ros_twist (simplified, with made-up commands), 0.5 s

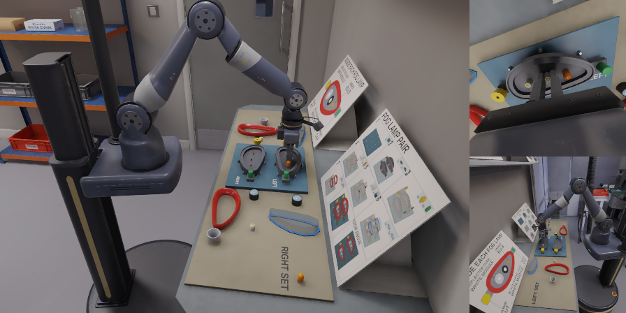R 552 -41 52, 1 0 -100, -21 -98 0, 13. Base. Camera 307 -953 625, 6 85 -52, 100 -7 -1

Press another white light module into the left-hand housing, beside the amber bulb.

twist: {linear: {x: 0.000, y: 0.001, z: -0.011}, angular: {x: 0.00, y: 0.00, z: 0.00}}
gripper: {position: 0.028}
cmd_vel: {linear: {x: 0.000, y: 0.000}, angular: {z: 0.000}}
